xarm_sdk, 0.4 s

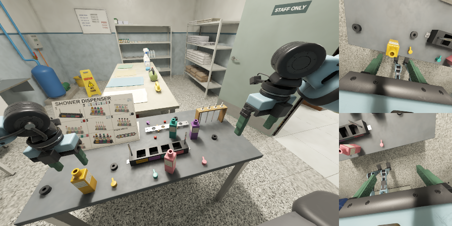R 382 -362 1093, 0 0 -100, 0 -100 0, 110. L 487 254 972, 1 -1 -100, 1 -100 1, 68. Base. Head -15 36. Camera 187 -22 1353, 78 -21 -59, -26 -97 0
right.set_servo_cartesian([381.5, -362.5, 1093.0, -179.8, 0.2, -0.2])
right.set_gripper_position(850)
left.set_servo_cartesian([486.8, 254.4, 971.8, 179.3, -0.3, 0.7])
left.set_gripper_position(527)
base.move(0.0, 0.0, 0.0)
head.move(-14.9, 35.8)

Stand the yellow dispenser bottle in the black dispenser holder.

right.set_servo_cartesian([381.6, -362.7, 1093.3, -179.8, 0.2, -0.2])
left.set_servo_cartesian([492.5, 268.1, 955.3, 179.7, -0.5, 1.1])
left.set_gripper_position(528)
